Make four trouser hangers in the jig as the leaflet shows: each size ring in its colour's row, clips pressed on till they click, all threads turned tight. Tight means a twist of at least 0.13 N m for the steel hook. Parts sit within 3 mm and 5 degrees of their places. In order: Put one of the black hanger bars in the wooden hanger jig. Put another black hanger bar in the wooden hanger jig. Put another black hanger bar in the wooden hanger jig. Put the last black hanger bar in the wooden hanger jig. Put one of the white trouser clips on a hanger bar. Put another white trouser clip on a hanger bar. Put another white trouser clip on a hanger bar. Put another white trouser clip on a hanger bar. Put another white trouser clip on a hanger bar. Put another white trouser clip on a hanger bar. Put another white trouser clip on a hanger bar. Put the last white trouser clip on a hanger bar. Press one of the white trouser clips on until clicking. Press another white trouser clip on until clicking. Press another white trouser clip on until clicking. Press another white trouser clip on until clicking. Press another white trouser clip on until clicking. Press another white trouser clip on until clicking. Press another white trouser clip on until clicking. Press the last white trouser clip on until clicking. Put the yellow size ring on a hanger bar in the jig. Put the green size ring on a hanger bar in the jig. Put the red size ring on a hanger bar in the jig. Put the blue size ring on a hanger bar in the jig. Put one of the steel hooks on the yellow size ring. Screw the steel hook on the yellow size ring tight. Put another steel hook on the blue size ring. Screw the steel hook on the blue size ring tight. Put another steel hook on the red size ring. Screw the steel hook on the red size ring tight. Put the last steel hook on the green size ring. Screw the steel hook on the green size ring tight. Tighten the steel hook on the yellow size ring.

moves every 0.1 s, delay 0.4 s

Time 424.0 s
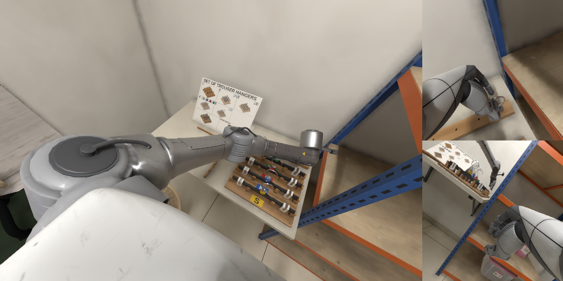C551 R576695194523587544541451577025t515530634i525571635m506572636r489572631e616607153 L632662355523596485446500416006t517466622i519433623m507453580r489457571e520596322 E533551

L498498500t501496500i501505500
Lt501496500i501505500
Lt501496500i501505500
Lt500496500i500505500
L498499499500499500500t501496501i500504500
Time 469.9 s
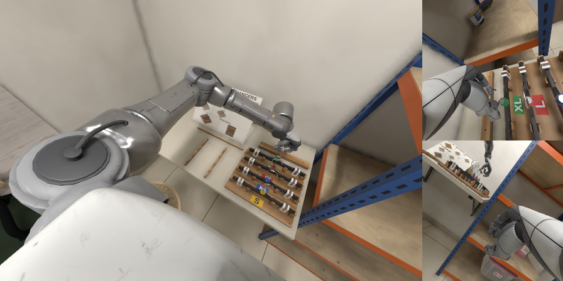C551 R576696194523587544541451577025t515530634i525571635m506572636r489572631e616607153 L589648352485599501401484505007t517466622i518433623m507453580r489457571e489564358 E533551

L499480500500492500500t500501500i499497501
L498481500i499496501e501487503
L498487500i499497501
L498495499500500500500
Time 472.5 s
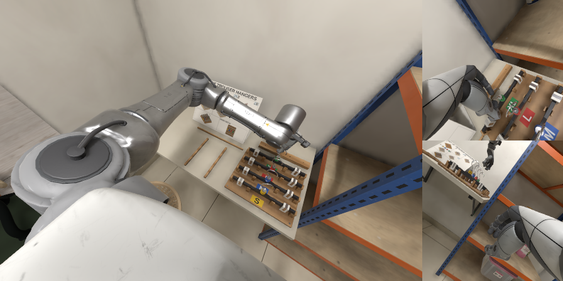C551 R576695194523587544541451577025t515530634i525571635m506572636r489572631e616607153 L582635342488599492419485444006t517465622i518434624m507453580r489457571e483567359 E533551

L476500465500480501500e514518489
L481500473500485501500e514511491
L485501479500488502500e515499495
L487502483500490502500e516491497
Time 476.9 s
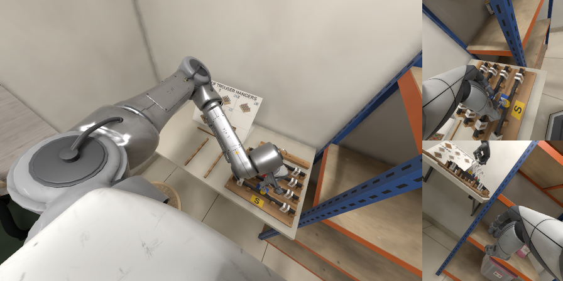C551 R576695194523587544541451577025t515530634i525571635m506572636r489572631e616607154 L560643307486599494409485463006t517465622i518434623m507453580r489457571e484559361 E533551

hold
L499493503500500499500t499504500i499496500
L498487507501499498500t499507500i499493500
L496487511502499497500t499510500i499490500
L495490516502499496500t498511500i499490500
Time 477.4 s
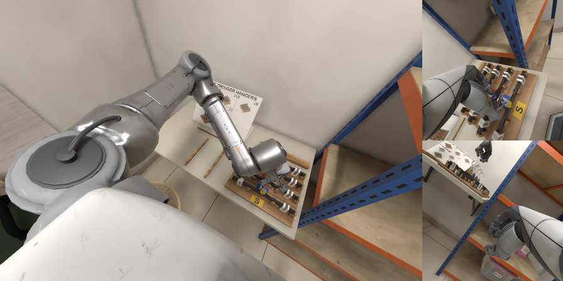C551 R576695194523587544541450577025t515530634i525571635m506572636r489572631e616607154 L560639307486599494409485461006t517465622i518433624m507453580r489457571e484555361 E533551

L494492522503498495500t498511501i499490501
L493492528504497493500t498511505i499489505
L491490537505496490500i499491506e463499506
L489487545507495488500i500495504
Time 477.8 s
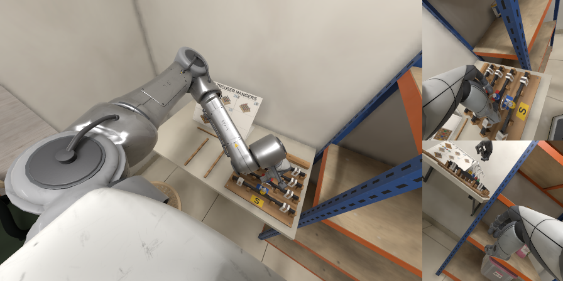C551 R576695194523587544541450577025t515530634i525571635m506572636r489572631e616607154 L560635310489599496409488460016t516472622i517426624m507453580r489457571e481553362 E533551

L488487549507495487500
L488487549507495487500
L489487550508495487500t500501501e455506498
L489487550508495487500e459505496
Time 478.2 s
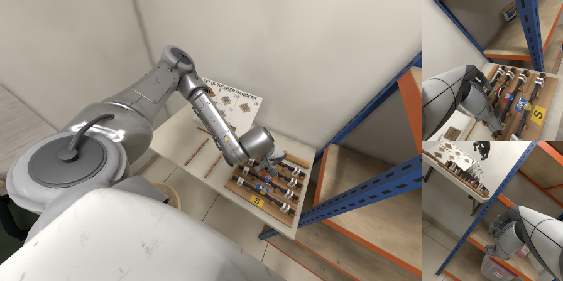C551 R576695194523587544541451577025t515530634i525571635m506572636r489572631e616607154 L558631323499600501410500456036t513485626i516412628m507453580r489457571e469552364 E533551

L489488550507495487500e461508494
L490488549507495487500t500501500e465510493
L490488545507495487500e470509493
L491490540506496489500
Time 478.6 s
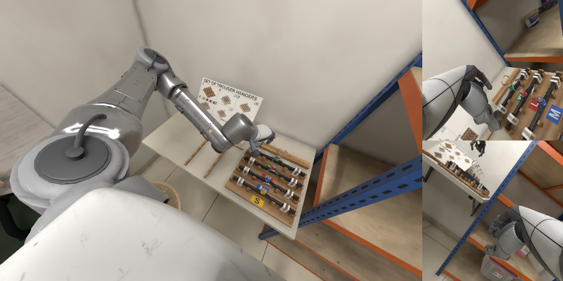C551 R577695194523587544541450577025t515530634i525571635m506572636r489572631e617607153 L555625344517598512415521451038t513486628i516411630m507453580r489457571e449554365 E533551

L494492530505497492500
L496495519503498494500
L498498508
L499498502501499499500
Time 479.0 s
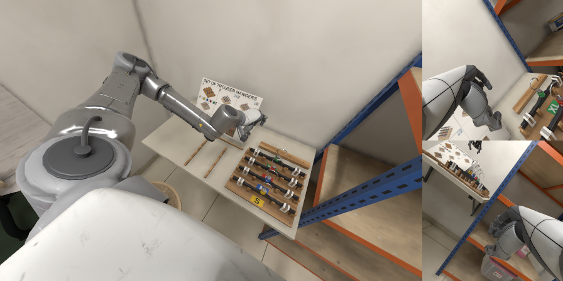C551 R577695194523587544541450577025t515530634i525571635m506572636r489572631e617607153 L551620365533591524425541449039t513487628i516411630m507453580r489457571e434556362 E533551

hold
hold
hold
hold
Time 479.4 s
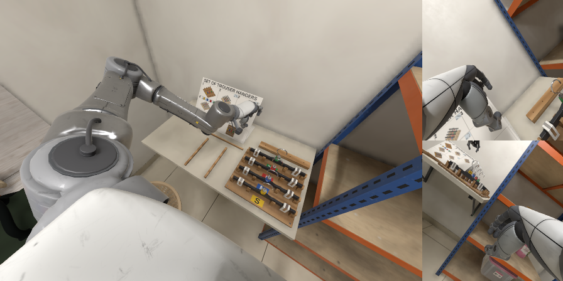C551 R577695194523587544541451577025t515530634i525571635m506572636r489572631e617606153 L550618375540587529430549449039t513487628i516411630m507453580r489457571e429559360 E533551

hold
hold
hold
hold
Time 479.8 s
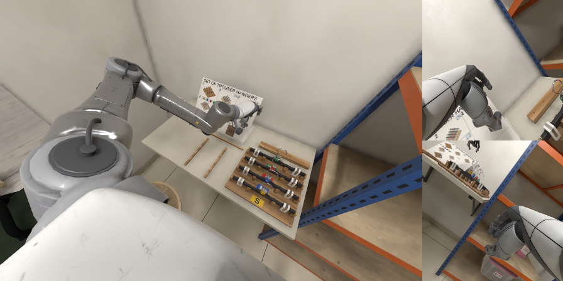C551 R577695194523587544541451577025t515530634i525571635m506572636r489572631e617607153 L550617375540587530430550448039t513487628i516411630m507453580r489457571e429559360 E533551

hold
hold
hold
hold
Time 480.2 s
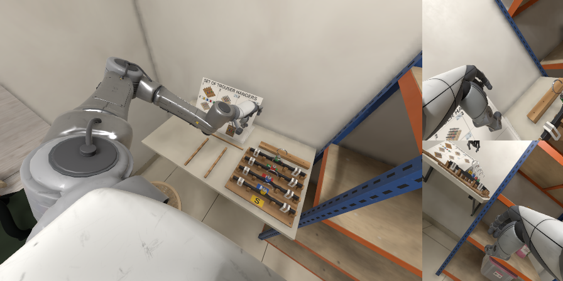C551 R577695194523587544541451577025t515530634i525571635m506572636r489572631e617607153 L550617375540587530430550448039t513487628i516411630m507453580r489457571e429559360 E533551

hold
hold
hold
hold
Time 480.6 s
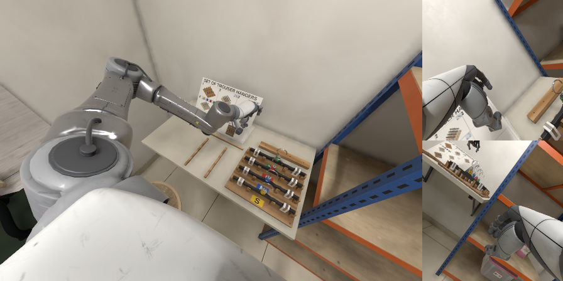C551 R577695194523587544541451577025t515530634i525571635m506572636r489572631e617607153 L550617375540587530430550448039t513487628i516411630m507453580r489457571e429559360 E533551

done
